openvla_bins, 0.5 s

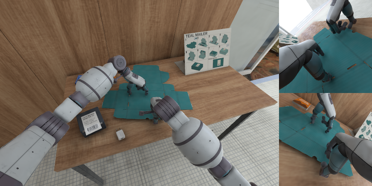R 87 125 748, 0 67 74, 2 -74 67, 9, tips 24 18 137, 29 40 104, 8 55 92. L -10 2 854, 2 66 75, -100 -4 6, 59, tips 19 -5 153, 19 -114 154, 8 -55 91. Base. Head 2 48. Camera 1451, 0 -68 -74

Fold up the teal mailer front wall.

128 115 124 131 128 127 0 128 128 128 128 128 128 128 128 128 128 128 128 128 128 128 117 128 128 128 128 128 128 128 128 128 128 128 128 128 128
